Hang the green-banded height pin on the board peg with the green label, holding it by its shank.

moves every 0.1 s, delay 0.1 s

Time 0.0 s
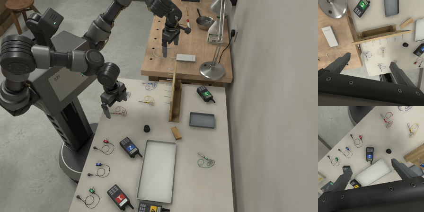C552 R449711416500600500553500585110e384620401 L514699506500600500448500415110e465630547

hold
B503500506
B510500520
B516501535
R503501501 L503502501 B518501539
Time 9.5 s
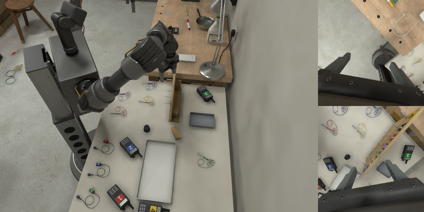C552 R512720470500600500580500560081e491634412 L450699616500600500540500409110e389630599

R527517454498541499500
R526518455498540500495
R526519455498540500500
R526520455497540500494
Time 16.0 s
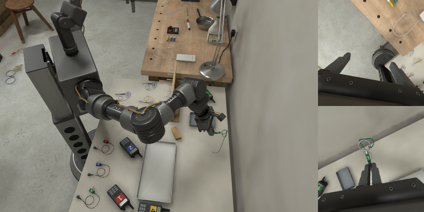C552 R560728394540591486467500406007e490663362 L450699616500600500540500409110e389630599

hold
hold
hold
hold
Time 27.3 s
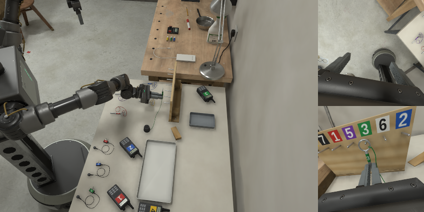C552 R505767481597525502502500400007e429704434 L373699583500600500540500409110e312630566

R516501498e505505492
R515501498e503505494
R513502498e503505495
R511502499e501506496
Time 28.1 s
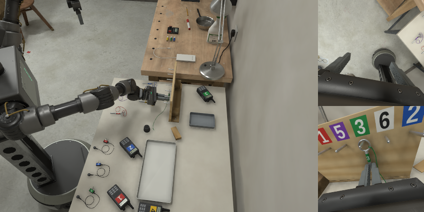C552 R513770480597525502502500400007e430709430 L374699583500600500540500409110e312630566

hold
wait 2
R500500500500500500519
hold
hold
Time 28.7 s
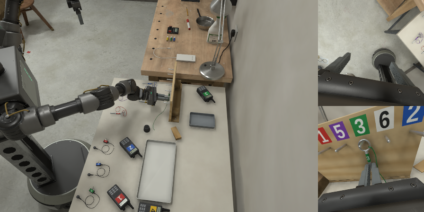C552 R513770480597525502502500400018e430709430 L373699583500600500541500409110e312630565

hold
R499500499
R492500498e502501493
R484498497500500500508e507499487
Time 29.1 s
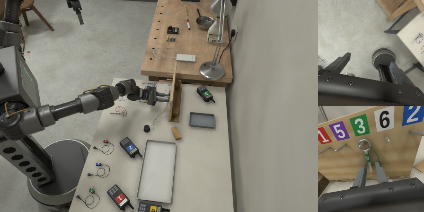C552 R513770480597525502502500400026e431709429 L373699583500600500541500409110e312630566

R473495496500500502500
R465490495500500504524
R460483495500500506500
R460478495500500507515
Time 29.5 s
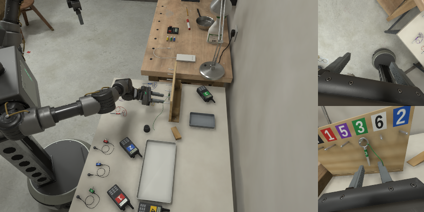C552 R501767478596529503503500400050e434707422 L374699583500600500540500409110e312630566

R471481497500501506500
R482487500500500504500e499494504
R485494507500498504500e492467521
R490493501500500503500e485445533
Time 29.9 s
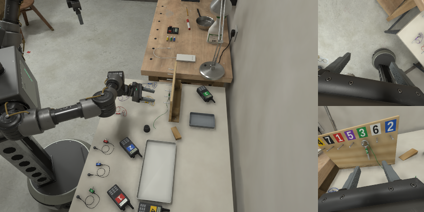C552 R490760478593537504504501400060e434702423 L373699583500600500541500409110e312630566

R497492494499503501500e485456526
R500494493e492480511
hold
hold
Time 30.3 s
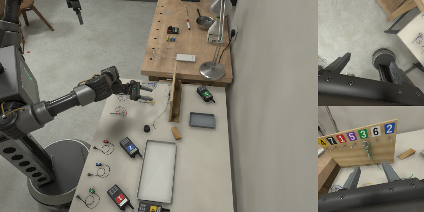C552 R488758477592538502503500400060e430691430 L373699583500600500541500409110e312630566

hold
hold
hold
hold
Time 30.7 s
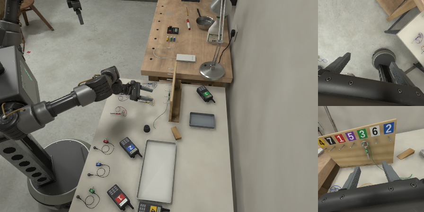C552 R488758477592538502502500400060e430691430 L373699583500600500540500409110e312630566

hold
hold
hold
hold
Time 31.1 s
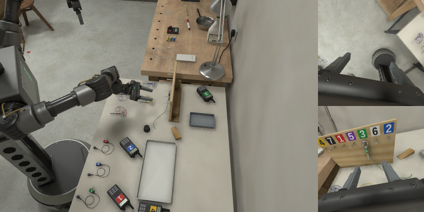C552 R488758477592538502502500400060e430691430 L374699583500600500540500409110e312630566

hold
hold
hold
hold
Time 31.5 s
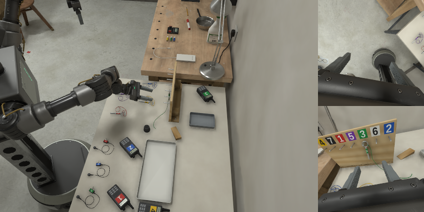C552 R488758477592538502502500400060e430691430 L373699583500600500541500409110e312630566

hold
hold
hold
hold
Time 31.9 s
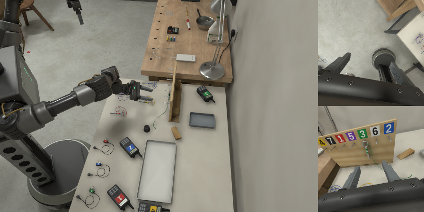C552 R488758477592538502502500400060e430691430 L373699583500600500541500409110e312630566

hold
hold
hold
hold
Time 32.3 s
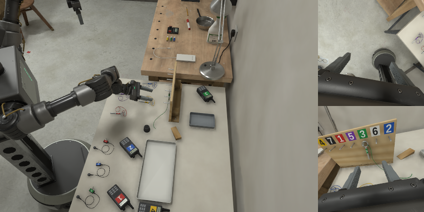C552 R488758477592538502502500400060e430691430 L373699583500600500541500409110e312630566

done
